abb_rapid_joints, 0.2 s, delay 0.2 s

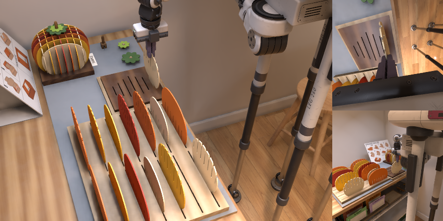R joints 99 99 -80 125 -78 93 -63, 555 -224 167, 0 -1 -100, -100 -1 0, 2. Torso joints 682. Base. Camera 926 901 1016, -26 -68 -69, -94 35 1
MoveAbsJ [99.0,98.7,-80.0,125.2,-77.8,93.1,-63.5], vmax, fine, tool0;
g_MoveTo 2.1;
Set_torso [682.0];
Set_base [0.0,0.0,0.0];

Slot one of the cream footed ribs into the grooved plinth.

MoveAbsJ [98.9,97.9,-81.5,125.7,-79.1,92.2,-63.2], vmax, fine, tool0;
g_MoveTo 0.0;
